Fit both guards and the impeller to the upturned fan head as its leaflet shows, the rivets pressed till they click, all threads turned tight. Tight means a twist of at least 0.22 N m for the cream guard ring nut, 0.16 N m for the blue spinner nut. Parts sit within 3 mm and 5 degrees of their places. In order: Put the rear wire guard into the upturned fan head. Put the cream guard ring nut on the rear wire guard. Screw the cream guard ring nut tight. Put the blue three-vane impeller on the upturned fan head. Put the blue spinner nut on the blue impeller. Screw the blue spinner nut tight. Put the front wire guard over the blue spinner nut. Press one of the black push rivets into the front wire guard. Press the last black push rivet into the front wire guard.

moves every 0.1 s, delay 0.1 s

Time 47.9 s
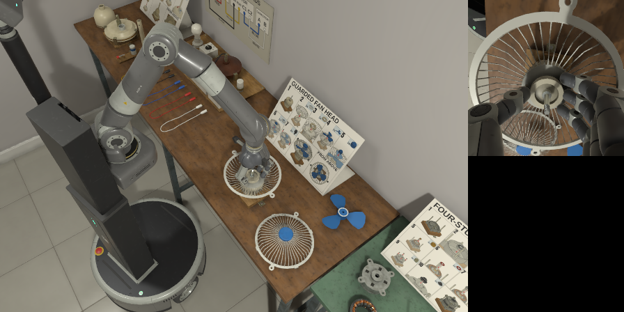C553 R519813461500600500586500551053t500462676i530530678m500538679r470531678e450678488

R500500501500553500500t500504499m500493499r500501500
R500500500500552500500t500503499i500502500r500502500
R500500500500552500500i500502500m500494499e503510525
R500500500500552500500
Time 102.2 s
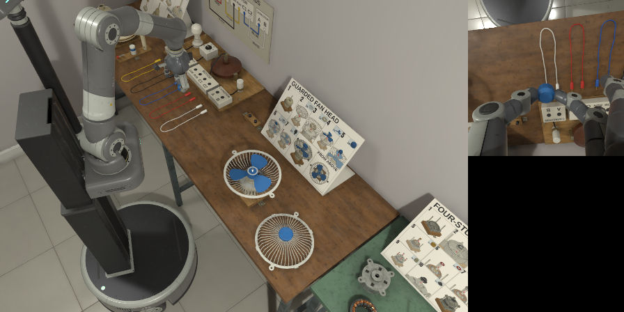C553 R449789554500600500453499588023t500476675i530595676m500522677r470598676e405665483

R540499447499490500500
R540499448499490499500
R541500448499490499500
R541500447499491500500
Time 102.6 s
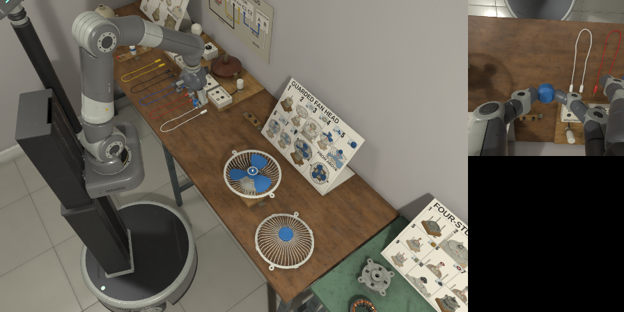C553 R467788531500600500440500580023t500476675i530595676m500522677r470597676e406664475

R540500447500491500500e507500495
R540500448500491500500
R540500448499491499500
R541500447499492499500
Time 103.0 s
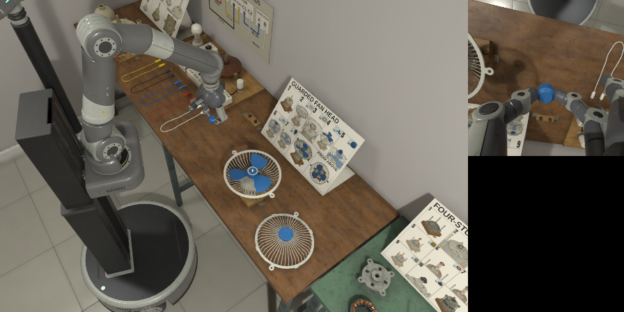C553 R484788507499600501429499571023t500476675i530595676m500522677r470597676e411664473

R540500447499493499500
R540500447499493499500
R540501448499493500500
R540502448500494500500
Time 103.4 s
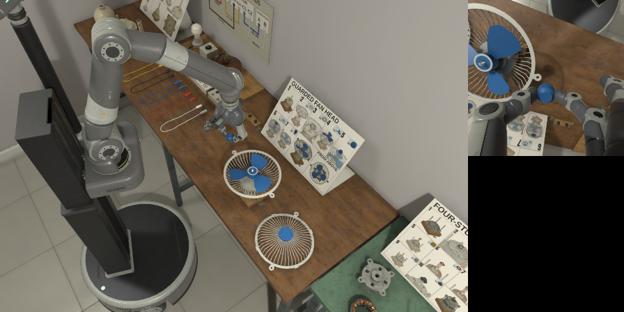C553 R502788484500600500421500562023t500476675i530595676m500522677r470597676e422667471

R538505450500495499500
R531508459499497499500
R521510472499498499500
R512512485
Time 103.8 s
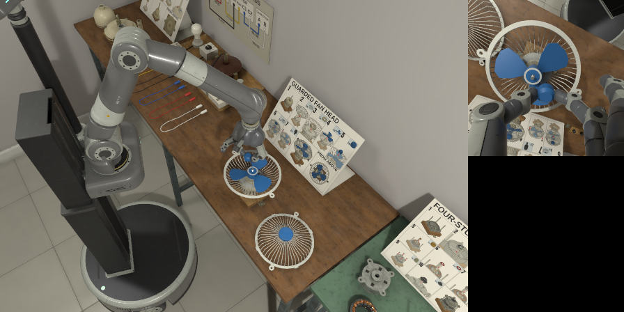C553 R517791464499600500417499556023t500476675i530595676m500522677r470597676e434672468

R505514494500499499500
R501512500
R500506501
hold
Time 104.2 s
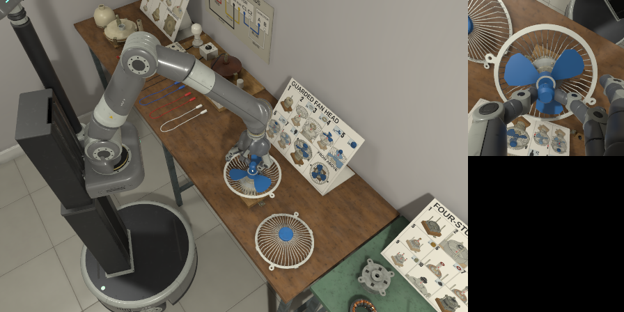C553 R519796461499600500417499555023t500476675i530595676m500522677r470597676e437674468

hold
hold
hold
R499500500
hold
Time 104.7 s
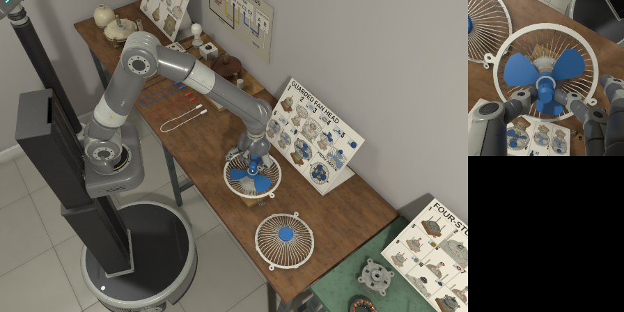C553 R519796461500600500417500555023t500476675i530595676m500522677r470597676e437674468

hold
R500500501
hold
R500501500
R500504499
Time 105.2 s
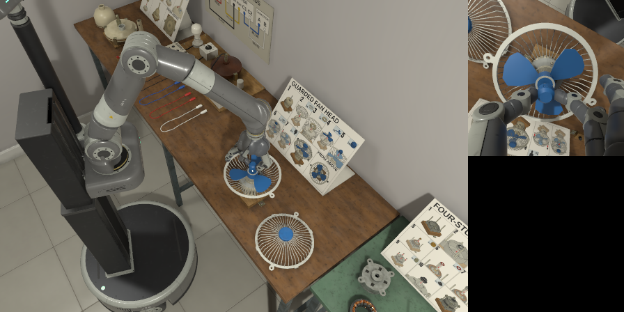C553 R519797461500600500417500555023t500476675i530595676m500522677r470597676e437674468

R500508498
R501510499
R500508500e504502496
R500504500
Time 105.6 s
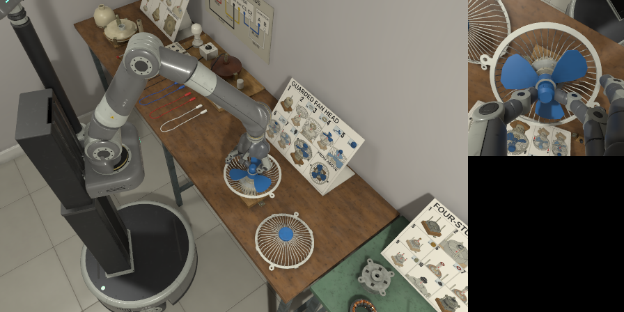C553 R519800461500600500417500555023t500476675i530595676m500522677r470597676e439675467

hold
hold
R500501500500522500500
R500500500500544500500
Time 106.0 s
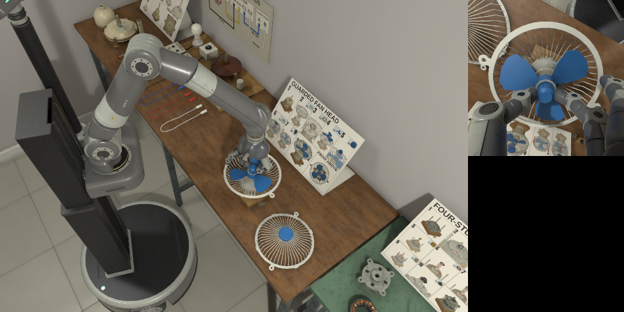C553 R519801461500600500425500566023t500476675i530595676m500522677r470597676e439675468

R500500500500552500500
R500501500500552500500t500524490m500464483r500499500
R500500500500551500500
R500500500500551500500e501504518
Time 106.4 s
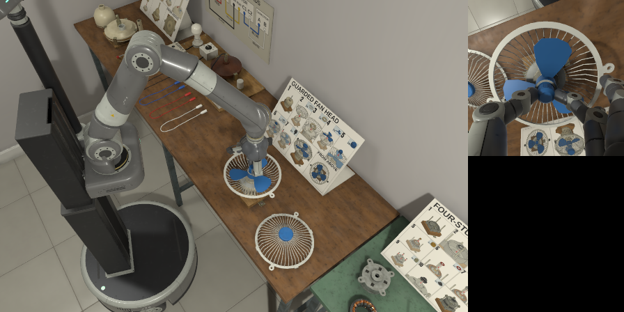C553 R519801461500600500495500600023t500476675i530595676m500522677r470596676e439675473

R500500500500552500500r500498500
R500500500500552500500
R500500500500552500500
R500500500500551500500
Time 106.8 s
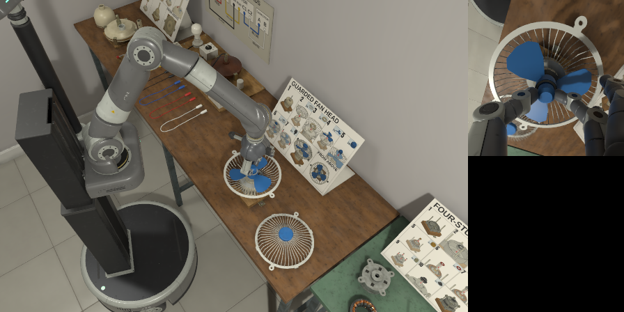C553 R519801461500600500569500573023t500476675i530595676m500522677r470594676e439677480

R500500500500551500500e501507520
R500500500500551500500
R500500500500551500500
R500500500500551500500
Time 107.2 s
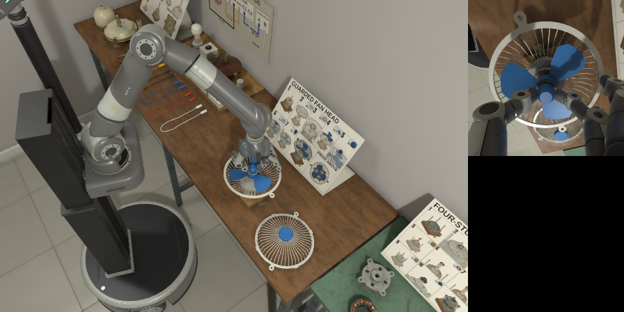C553 R519801461500600500600500502023t500476675i530595676m500522677r470594676e439680489

R500500500500552500500e502512525
R500500500500552500500
R500500500500551500500
R500500500500551500500
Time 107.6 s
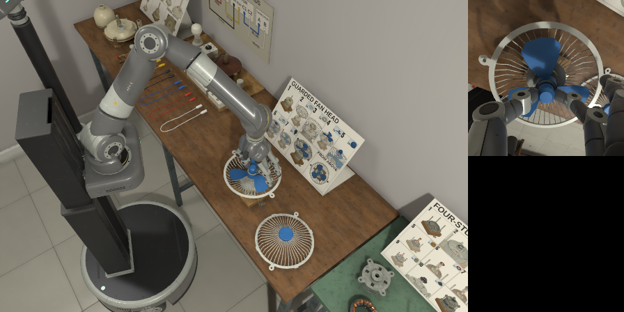C553 R519801461500600500571500429023t500476675i530595676m500522677r470594676e441686499

R500500500499551500500
R500500500499551500500e504523528
R500500500500551500500
R501500500500552500500
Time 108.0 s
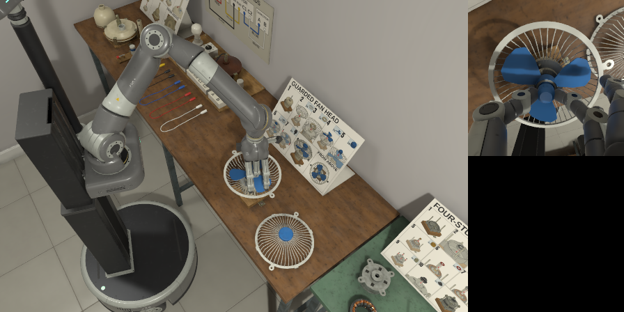C553 R519801461500600500499500400023t500476675i530595676m500522677r470594676e442695511

R501500500500552500500
R500500500500551500500e505530524
R500500500500551500500
R500500500500551500500
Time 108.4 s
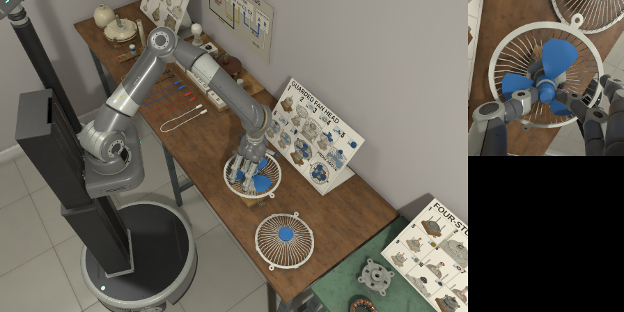C553 R519801461500600500427500431023t500476675i530595676m500522677r470594676e444708521

R500500500500552500500
R500500500500552500500
R500500500500551500500
R500500499500551500500
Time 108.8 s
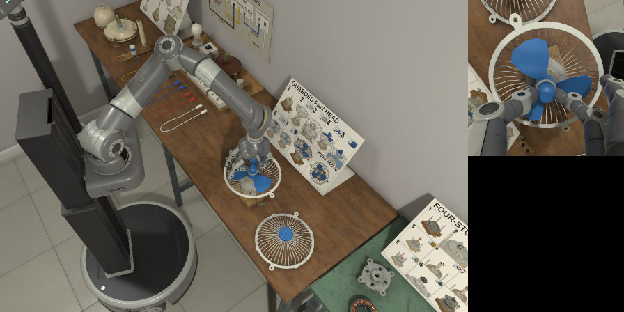C553 R519801461500600500400500505023t500476675i530595676m500522678r470594676e447722528

R500500499500551500500e508535509
R500500500500548500500
R500500500500529500500
R500499500500509500500
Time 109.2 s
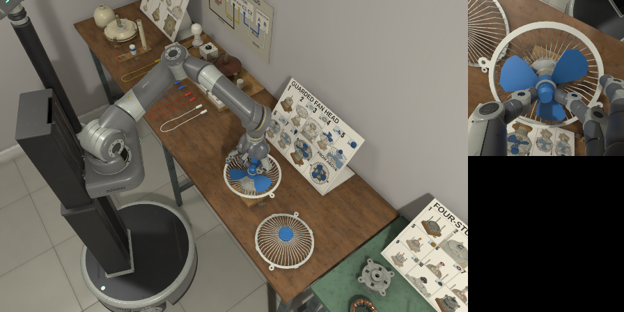C553 R519801461500600499423500564023t500476675i530595676m500522677r470594676e450735531

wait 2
R500500500500500500500t500512495m500481493
Rt500501500m500499500
Rt500498500m500501500
R500500500500497500500t500498500m500502500
R500500500500478500500t500497500m500503500
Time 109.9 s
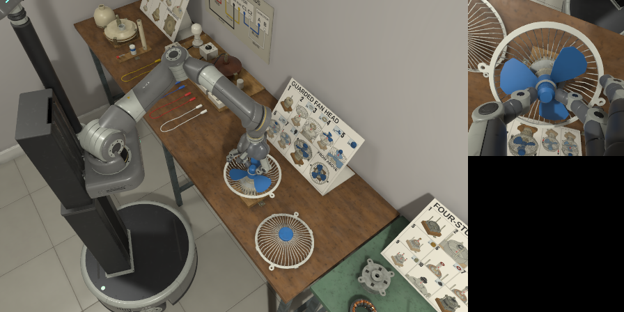C553 R519801461500600500424500565027t500474675i530595676m500524678r470594676e450735531

R500500500500458500500t500497500i500502499m500503500r500502499
R500499500500450500500t500497500m500503500
R500499500500448500500i500512494r500512494
R500500500500448500500i500520489r500519489e494469488
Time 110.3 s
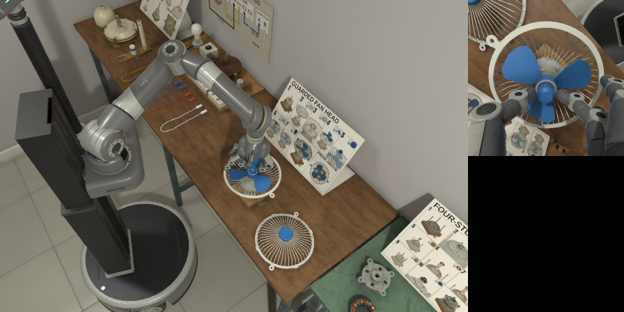C553 R519801461500600500400500508034t500471675i530597675m500528678r470596675e447720527

R499500499500449500500t500499500i500520488m500501500r500517490
R499500500500449500500i500515489r500513491
R500499500500449500500i500509492r500509494
R500499500500449500500t500499501i500506494r500507495
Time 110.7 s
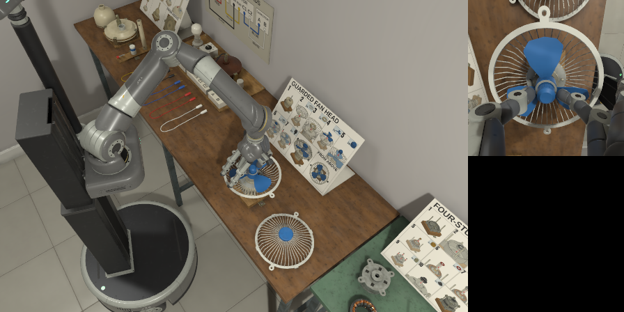C553 R519801461500600500425500433036t500470675i530619662m500529678r470616663e444706520

R500500500500449500500i500504496r500506495e494473481
R500500500500448500500t500499500r500504497
R500500500500449500500
R500499500500449500500i500501500r500501499
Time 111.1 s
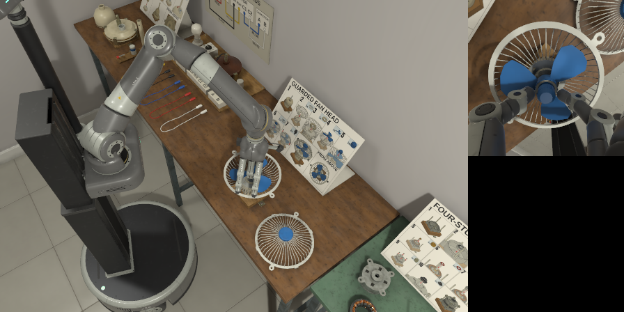C553 R519801461500600500496500400037t500469676i530624657m500529678r470624657e442694510

R499499500500449500500e495479477
R499499500500449500500
R500500500500449500500
R500500499500449500500r500503497e497486476
